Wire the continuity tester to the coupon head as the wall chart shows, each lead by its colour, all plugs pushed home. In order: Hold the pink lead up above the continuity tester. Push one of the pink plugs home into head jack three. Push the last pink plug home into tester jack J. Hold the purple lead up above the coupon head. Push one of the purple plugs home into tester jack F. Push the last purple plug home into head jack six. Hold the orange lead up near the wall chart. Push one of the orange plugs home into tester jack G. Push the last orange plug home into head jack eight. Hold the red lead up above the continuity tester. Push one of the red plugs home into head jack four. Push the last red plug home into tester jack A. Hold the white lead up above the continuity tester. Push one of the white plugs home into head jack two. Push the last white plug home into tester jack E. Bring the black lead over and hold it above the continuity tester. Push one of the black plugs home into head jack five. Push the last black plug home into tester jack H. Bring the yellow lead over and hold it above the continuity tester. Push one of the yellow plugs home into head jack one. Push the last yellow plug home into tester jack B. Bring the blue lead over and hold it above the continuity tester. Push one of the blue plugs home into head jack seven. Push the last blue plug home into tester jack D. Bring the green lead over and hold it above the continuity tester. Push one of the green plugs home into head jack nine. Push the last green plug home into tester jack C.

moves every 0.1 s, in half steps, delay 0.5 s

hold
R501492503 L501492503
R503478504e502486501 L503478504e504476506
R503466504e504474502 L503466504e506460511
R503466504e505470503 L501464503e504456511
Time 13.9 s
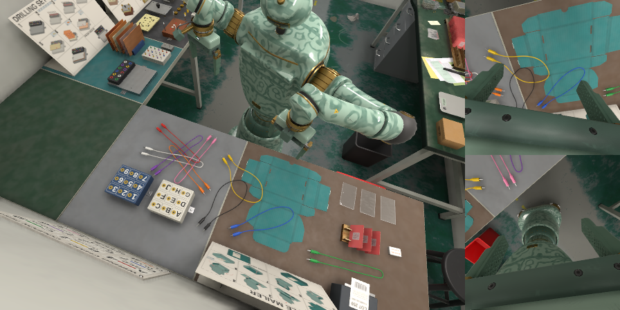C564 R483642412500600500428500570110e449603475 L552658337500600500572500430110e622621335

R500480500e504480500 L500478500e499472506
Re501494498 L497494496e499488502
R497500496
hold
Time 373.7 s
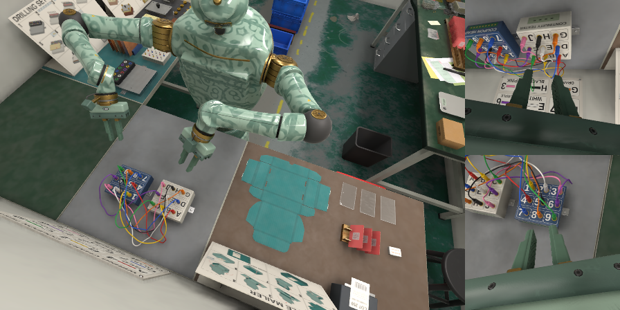C564 R405673347504579439400500494021e363630442 L469673321457579456571500430030e563622333

hold
hold
hold
hold
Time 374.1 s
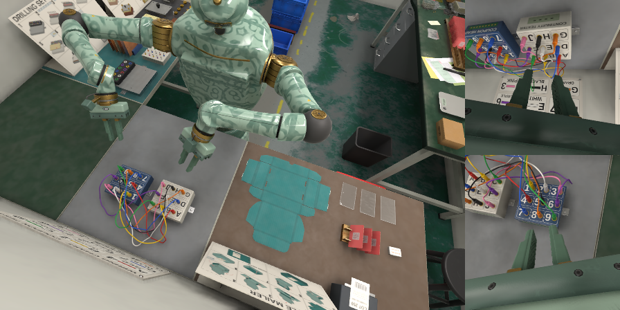C564 R405673347504579439400500494021e363630442 L469673321457579456571500430030e563622333

done
